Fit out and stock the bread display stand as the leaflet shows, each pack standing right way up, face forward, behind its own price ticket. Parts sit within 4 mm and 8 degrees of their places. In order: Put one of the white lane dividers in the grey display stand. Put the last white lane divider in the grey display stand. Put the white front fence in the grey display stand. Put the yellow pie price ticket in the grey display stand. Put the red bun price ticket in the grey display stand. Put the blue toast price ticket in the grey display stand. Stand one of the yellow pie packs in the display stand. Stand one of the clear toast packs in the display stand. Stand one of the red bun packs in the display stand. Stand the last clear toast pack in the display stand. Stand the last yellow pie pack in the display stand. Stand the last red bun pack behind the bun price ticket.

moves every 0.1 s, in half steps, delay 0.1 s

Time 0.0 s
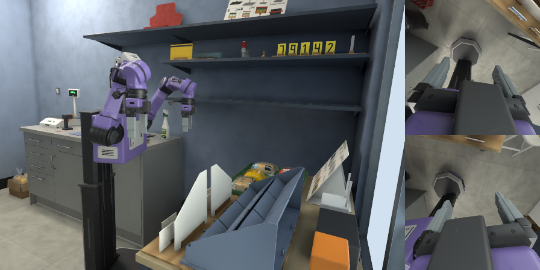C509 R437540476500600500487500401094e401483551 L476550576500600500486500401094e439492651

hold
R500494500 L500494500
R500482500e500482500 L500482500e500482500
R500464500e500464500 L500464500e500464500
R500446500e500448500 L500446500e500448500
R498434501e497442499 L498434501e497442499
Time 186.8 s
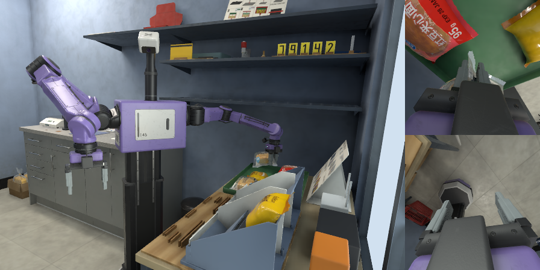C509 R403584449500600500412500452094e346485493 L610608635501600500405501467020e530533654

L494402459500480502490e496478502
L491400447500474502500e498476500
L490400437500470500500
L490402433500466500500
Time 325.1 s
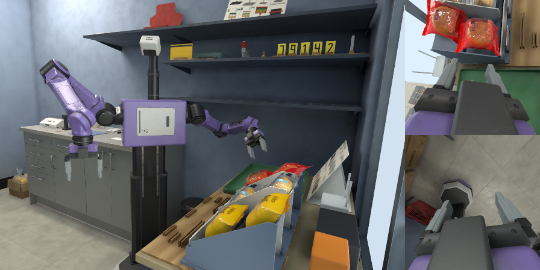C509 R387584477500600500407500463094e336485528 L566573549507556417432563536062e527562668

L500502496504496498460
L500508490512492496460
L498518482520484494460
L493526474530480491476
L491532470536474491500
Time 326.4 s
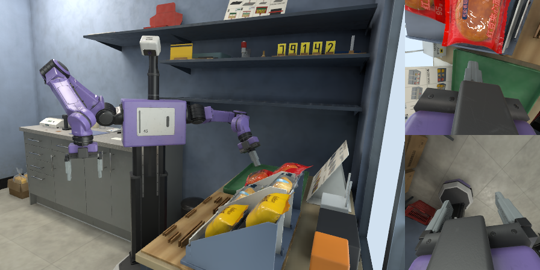C509 R387584477500600500407500463094e336485528 L564584537539583461426554540000e554537642

L507544474518488496500
L515546476510494498500
L520546478
L516540478
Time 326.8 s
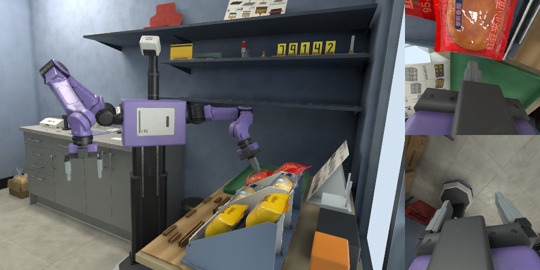C509 R387584477500600500407500463094e336485528 L565591533545586475424552540000e559530627

L506526478
L495514476
L489504476
L487500476
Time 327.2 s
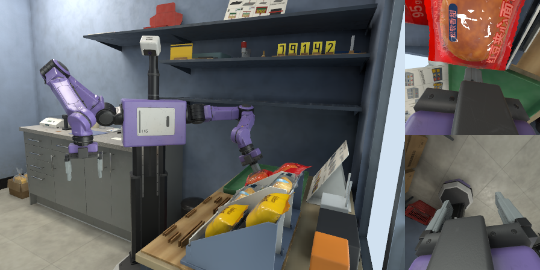C509 R387584477500600500407500463094e336485528 L566596529546586476424552540000e559528621

L487500476
L489502476
L491506476
L492506480
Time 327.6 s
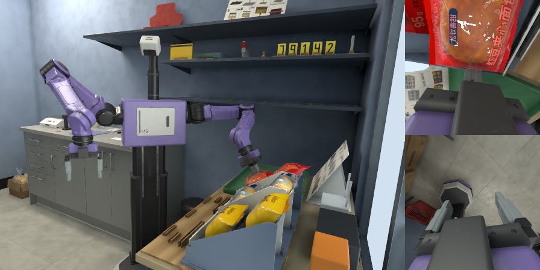C509 R387584477500600500407500463094e336485528 L564596525546586476425552540000e559527616

hold
L498498498
L500492508
L496482516
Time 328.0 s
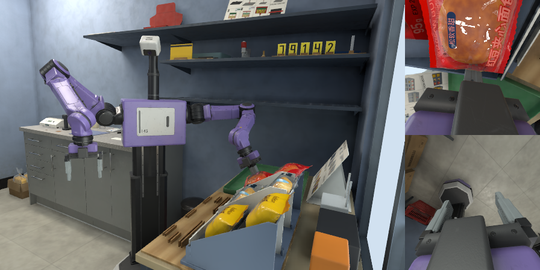C509 R387584477500600500407500463094e336485528 L563597523546586476424552540000e559526614

L488470520
L474458521
L464450517
L452450513
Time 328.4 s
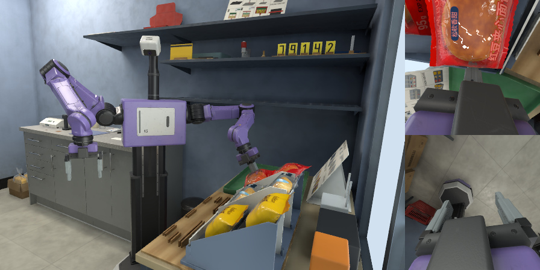C509 R387584477500600500407500463094e336485528 L562593525546586475424552540000e559526617

L444448507
L440450505
L442456503
L456466501
